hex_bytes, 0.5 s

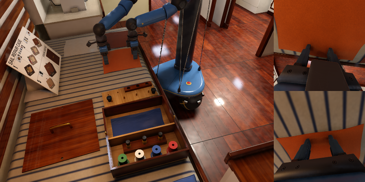R -261 737 1070, 0 100 0, -22 0 98, 55. L -66 736 1113, 0 100 0, -22 0 98, 54. Base. Camera 1484, -5 70 71, 100 7 0

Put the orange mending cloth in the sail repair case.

8018098178008008006A17FC7FD8178008008006CC800800800
